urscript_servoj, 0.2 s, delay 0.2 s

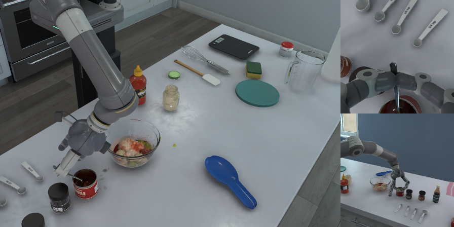R joints -49 73 32 52 -100 96 -150, 544 557 85, 51 -33 -79, -79 -54 -28, 0, tips 0 -13 158, 30 100 174, 0 6 160, -30 105 172. Torso joints 908. Camera 907 1152 831, -64 -44 -63, -60 79 7
servoj([-0.8467, 1.2727, 0.5648, 0.9066, -1.7390, 1.6710, -2.6120])
rq_move(255)
set_thumb([0.000, -0.013, 0.158])
set_index([0.030, 0.100, 0.174])
set_middle([0.000, 0.006, 0.160])
set_ring([-0.030, 0.105, 0.172])
set_torso([0.908])

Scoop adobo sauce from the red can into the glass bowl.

servoj([-0.4654, 1.1331, 0.7881, 1.2125, -1.3841, 1.2317, -2.5012])
set_thumb([0.000, -0.010, 0.156])
set_middle([0.000, 0.002, 0.158])
set_ring([-0.030, 0.111, 0.168])
